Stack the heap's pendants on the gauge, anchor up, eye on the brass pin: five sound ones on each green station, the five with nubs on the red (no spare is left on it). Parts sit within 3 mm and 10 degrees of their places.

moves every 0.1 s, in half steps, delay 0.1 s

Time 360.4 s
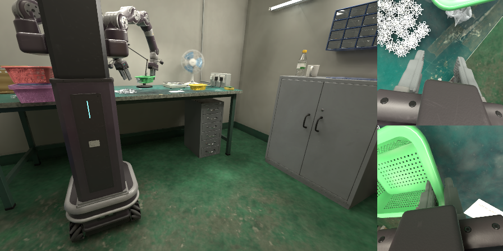C518 R420520637491598482532520593017e413413601 L385517589526590535581500441050e347406538

hold
hold
hold
L498496496
hold
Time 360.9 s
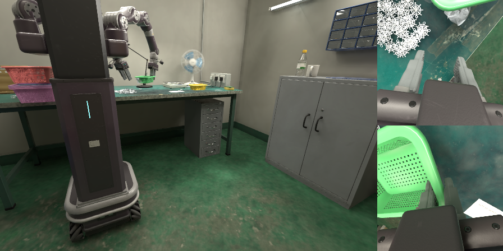C518 R420520637491598482532520593017e413413601 L385517589526590536581500441050e347407537

L498498496
hold
hold
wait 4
R500494490500504500500 L498498496500500500508
R502488481500510500500
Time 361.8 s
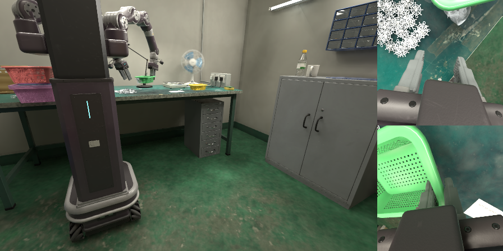C518 R420520637491598482532520593017e413413601 L385516589526590536581500441050e347406537

R503480467500520500500
R503474452499530502500
R505470446499534502500
R505472446497532500500
R502474451497528500500
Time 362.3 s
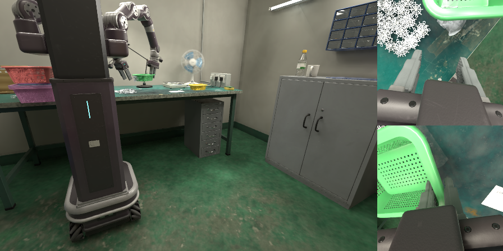C518 R421515628487598484551520584017e416404597 L385516589526590535581500441058e347406537

R501478456497526500500
R500482467499518502500
R500488480499510502500
R500494490
R498498496500502500500
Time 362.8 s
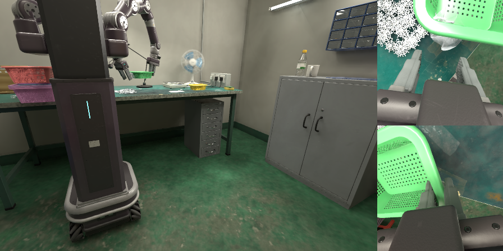C518 R422510619483598486566522572017e418396591 L385516589526590535581500441058e347406537

hold
R500496497
R500496497
hold
hold
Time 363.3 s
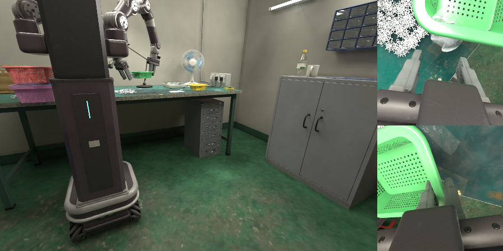C518 R422510618483598486567522571017e418396591 L385516589526590535581500441058e347406537

hold
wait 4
R498498496
R496498495
R496498492
R493496490
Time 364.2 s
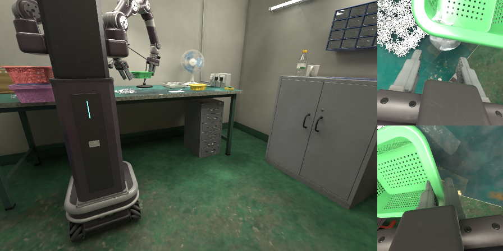C518 R421510618483598486567522571017e418396591 L385516589526590535581500441058e347406537

R491496488
R493498490
R493498490
R491498488
R491498488
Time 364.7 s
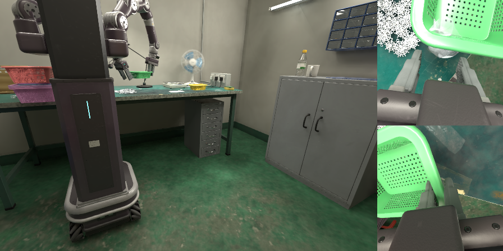C518 R420510616483598486567522571017e417395590 L385516589526590535581500441058e347406537

R491496488
R491496488
R493498490
R493498490
R491498488
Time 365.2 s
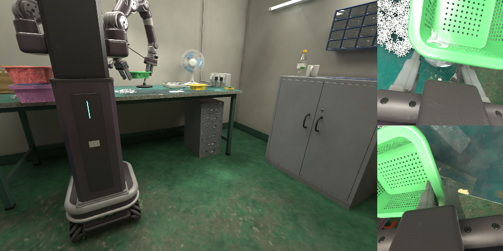C518 R418510613483598486567522571017e416393590 L385516589526590535581500441058e347406537

R491498488
R493498492
R496496495
hold
hold
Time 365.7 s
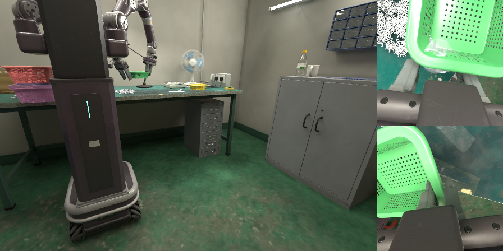C518 R416510612483598486567522571017e415393589 L385516589526590535581500441058e347406537

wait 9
R498498496
hold
R496498495
R494500491
R494500491
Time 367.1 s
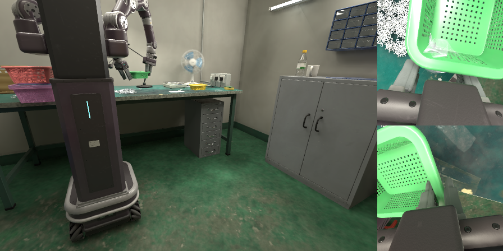C518 R416510611483598486567522571017e415393589 L385516589526590535581500441058e347406537

R495498494
R496498495
R500498497
hold
hold
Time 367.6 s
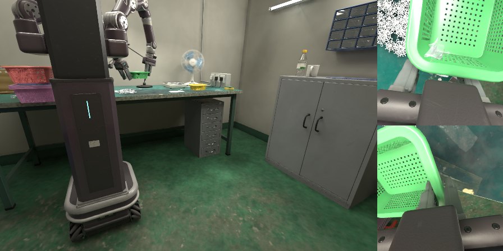C518 R415511611483598486567522571017e415392589 L385516589526590535581500441058e347406537

L498500496
hold
hold
hold
hold
hold
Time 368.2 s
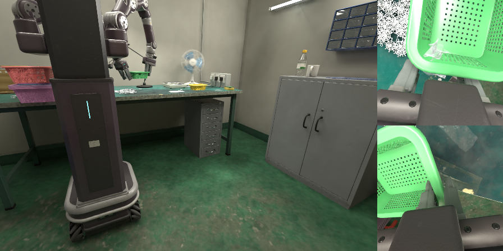C518 R415511611483598486567522571017e415392589 L385516588526590536581500441058e347407537

hold
hold
L497498498500500500460
L498498499500500500460
L500498497500500500460
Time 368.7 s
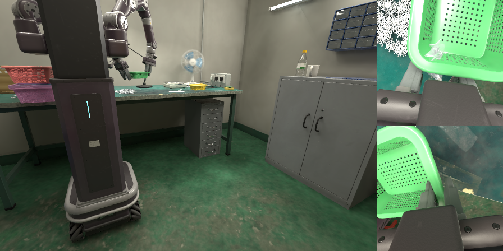C518 R416511611484598486566521572017e415392589 L384517588526590535581500441034e347406537

L503496500501500498490
L504494501503500500491
L502494501503500500490
L503494502503500500492
L503496502503500500492
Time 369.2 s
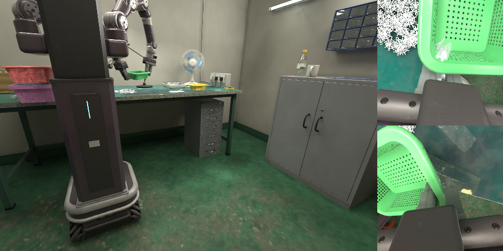C518 R416510611483598487566521572018e415392589 L384517588526590534581499441016e346407537

L503496502503500500492
L502494501503500500492
L502494501503500500493
hold
hold
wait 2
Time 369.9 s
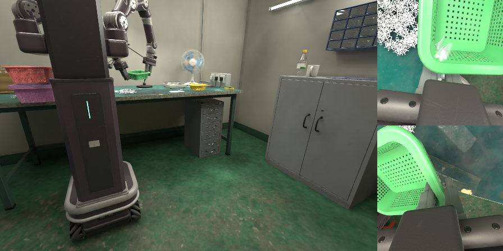C518 R416510611483598487566521572018e415392589 L384517588526590534580499441014e346407537

hold
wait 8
R498498496
R501498498 L504494501503500500500
R504498501
R508498503
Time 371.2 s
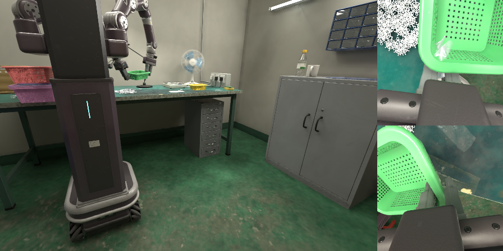C518 R416510611483598486566521572018e415392589 L384517588526590535581500441013e346407537

R509496504 L501498498
R510496507
R510494507
R511494508
R513494510
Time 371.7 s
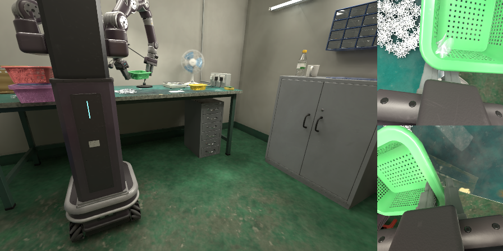C518 R418510612483597485566522572018e416393589 L385516589526590536581500441012e347406537

R514494511
R515492514
R516492515
R518492516
R519492514 L490504487499500502490
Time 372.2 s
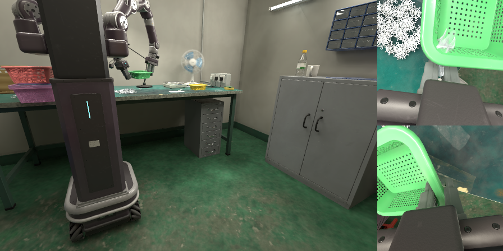C518 R420510613482597485566523571018e417394590 L386516590526589536581500441011e347406537

R518490513
R514492511 L493500492
R514494511
R516494512
R518492513
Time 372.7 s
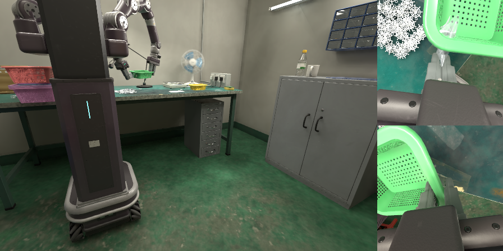C518 R423509615482597485566523571018e419395590 L385516589526589536580501440004e347406537

R519492514
R519492514
R518490516
R520490517
R521490519 L488504486497498500500
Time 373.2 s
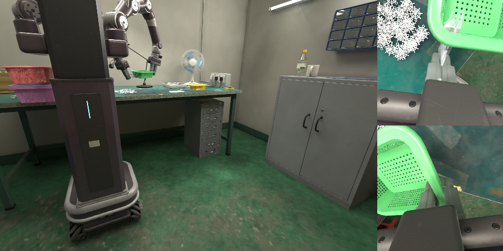C518 R424509617482597484566524571018e420396590 L386516590526589536580501440004e347406538

R523490520
R524490521
R524488521
R526488522
R527488521
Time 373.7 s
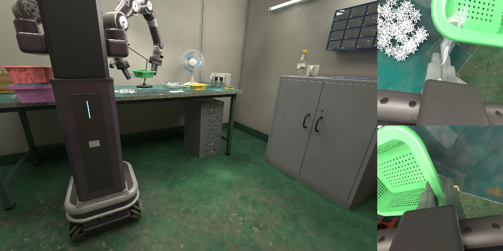C518 R426509618481597483566525571018e421397590 L387515590527589537580500440004e348406538

R526488522 L482508481
R526488522
R527488523
R496498495500500500500 L498498499500500500500
hold
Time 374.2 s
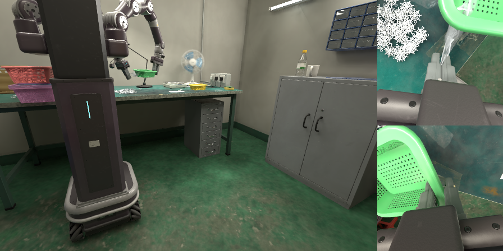C518 R429509620481597483566525571018e422398591 L387515591527589537580500440004e347406538

L493498492
hold
hold
hold
hold
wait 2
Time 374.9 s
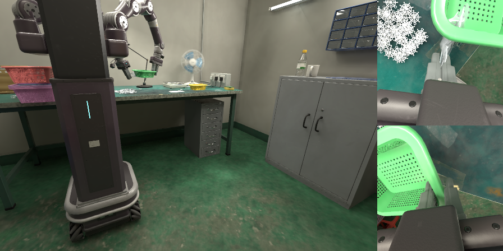C518 R427509618480596482566527571018e422398591 L387515591527589537580501440004e348406538

hold
hold
hold
hold
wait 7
R508494506
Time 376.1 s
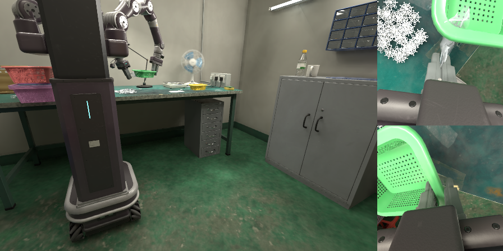C518 R427509618480596482566527571018e422398591 L387515591527589537580501440004e348406538

R510494507
R511494508
R512494511
R513494512
R514494511
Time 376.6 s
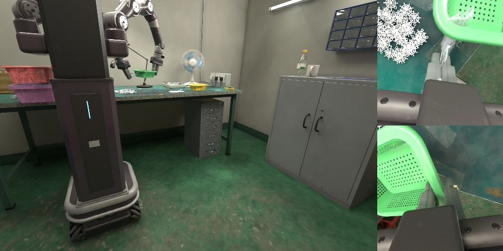C518 R428509619480596481565527571018e422398591 L388515591527589537580501440004e348406538

R516494512
R516494512
R516492515
R516492515
R519492514
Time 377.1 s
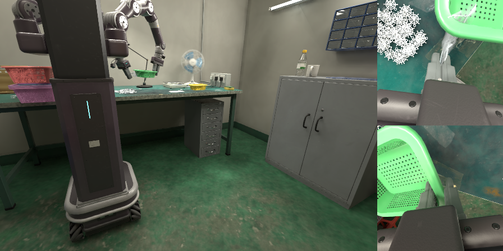C518 R429509619479596481565528570018e423399591 L388515592527589537580501440004e348406539

R519492514
R518490516
R520490517
R522490517
R522490517
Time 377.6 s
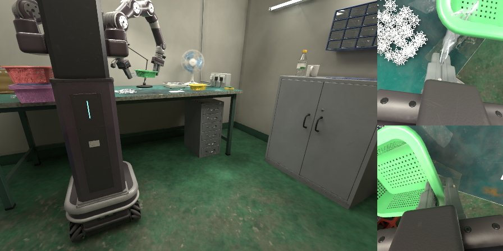C518 R430509620479596481565528570018e423400592 L388514592527589537580501440004e348406539

R521490519
R523490520
R524490518
R524490518
R524490521
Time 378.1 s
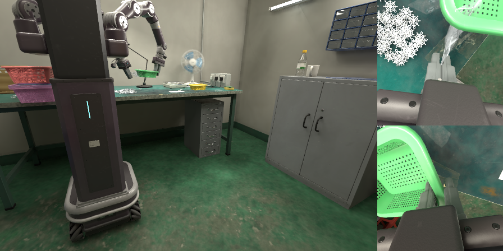C518 R431510621479596481565529570018e424401592 L389514592527589537580501440004e349406539

R524490521
R524488521
R525488519
R524488518
R523490520
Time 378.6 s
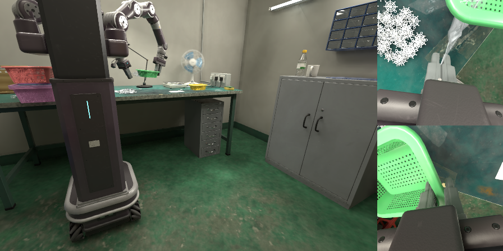C518 R433510622479596481565528570018e425402592 L389514592528588538580501440004e348406539

R521490519
R520488517
hold
hold
hold
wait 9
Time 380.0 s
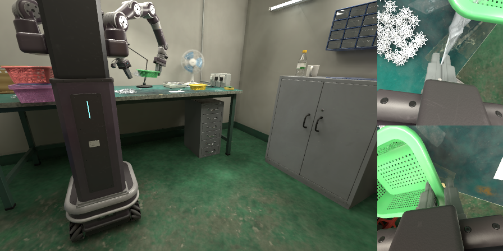C518 R433510623479596481565528570018e425402592 L389514592527589537580501440004e349406539

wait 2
R518490516
R520490517
R521488519
R521488519
R522488517
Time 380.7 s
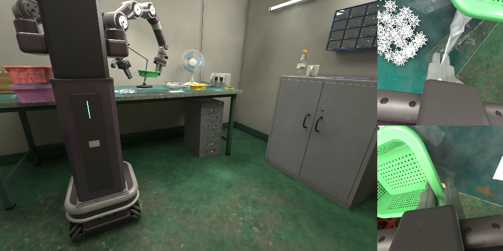C518 R434510623479596481565528570018e425403592 L389514592527589537580501440002e349406539

R522488517
R523488520
R523488520
R523488520
R524488521
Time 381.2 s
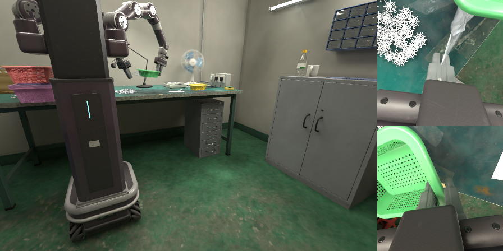C518 R435510623479596480565529570018e426403593 L389514593527589538580501440002e349406539

R524488521
R509496502
R503498500
R501498498
hold
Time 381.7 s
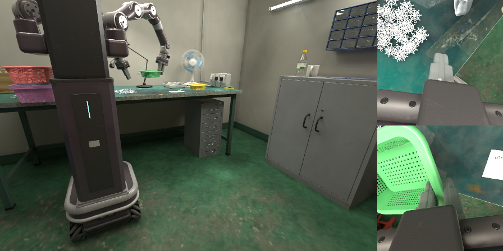C518 R438508627481597483566525571017e427404592 L387515590527589536580500440000e348406538

hold
hold
hold
hold
hold
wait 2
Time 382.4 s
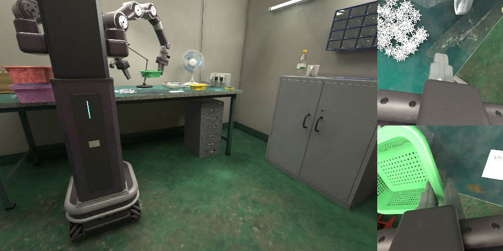C518 R438508627481597483566525571017e427404592 L387515591527589536580500440000e348406538

hold
hold
hold
hold
hold
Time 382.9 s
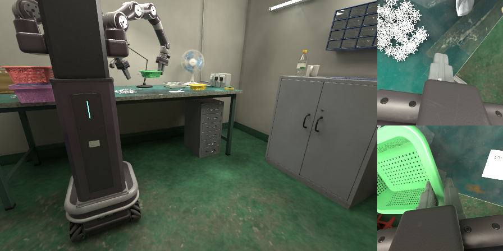C518 R438508627481597483566525571017e427404592 L387515591527589536580500440000e348406538

hold
R493508502500498500500 L498498496500500500540
R488520506500494500500 L498498496500500500540
R479540514500486500500 L498498499500500500540
R471556521500480500500 L498498499500500500540
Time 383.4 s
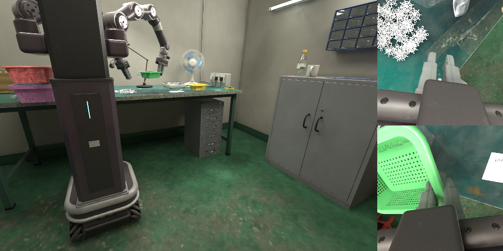C518 R437511628481597483565525572017e426406594 L387515590527589536580500440030e348406538

R470558523498482499500
R474550518501484498500
R482534511501488498500
R488520506
R494508501500498500500
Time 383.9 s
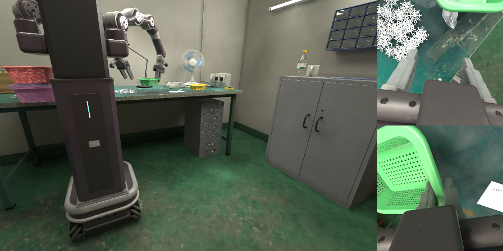C518 R431525633485597479553526581017e422419600 L387515591526589536580500440070e348406538

hold
hold
hold
hold
hold
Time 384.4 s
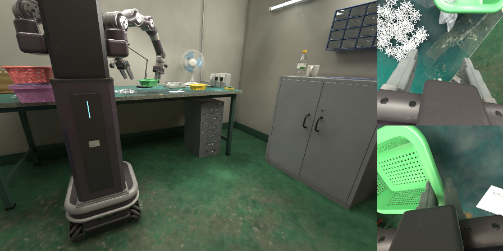C518 R430526633485597479552526581017e421420601 L387515591526589536580500440070e348406538

L498500496
hold
hold
hold
hold
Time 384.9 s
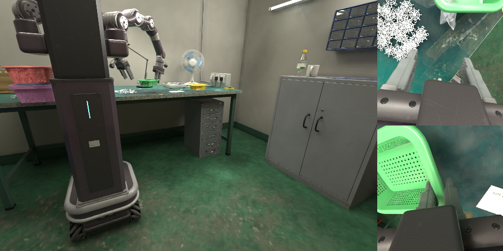C518 R430526633485597479552526581017e421420601 L387515590526589536580500440070e348406538

hold
hold
hold
hold
hold
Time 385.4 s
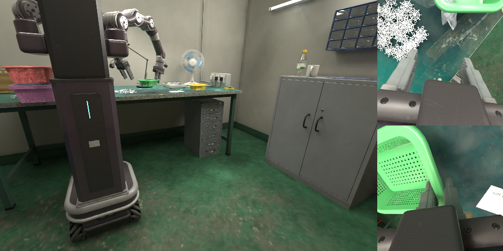C518 R430526633485597479552526581017e421420601 L387515590526589536580500440070e348406538

hold
hold
hold
hold
hold
